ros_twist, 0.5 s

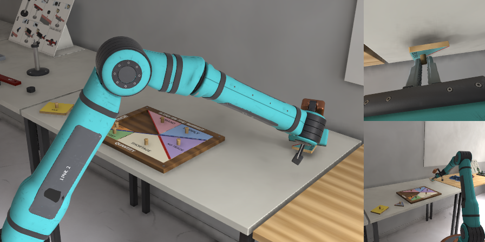R 974 -129 46, 63 52 -57, -64 77 0, 13. Base. Camera -124 -1105 776, 48 76 -43, 85 -53 1

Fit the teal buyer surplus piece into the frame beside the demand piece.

twist: {linear: {x: -0.109, y: 0.154, z: 0.075}, angular: {x: -0.02, y: 0.04, z: -0.56}}
gripper: {position: 0.000}
cmd_vel: {linear: {x: 0.000, y: 0.000}, angular: {z: 0.000}}
